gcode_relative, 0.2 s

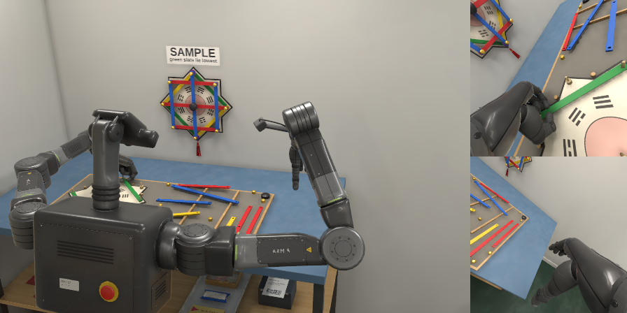R 365 -413 277, 0 0 -100, 100 0 0, 96, tips 15 -12 123, 21 106 124, 4 106 125, -13 107 122, -28 104 102. L 700 307 16, -5 -3 -100, -72 70 1, 2, tips 17 -34 106, 18 -57 108, 6 -45 63, -10 -43 56, -22 -42 51. Base. Camera -836 -599 853, 88 27 -39, 28 -96 -3

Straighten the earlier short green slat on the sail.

T2 G91 G1 X-0.2 Y-0.2 Z-3.1 A-0.6 B0.7 C-0.2 S0.0
T2 M100 (thumb) 0.9 0.4 0.5
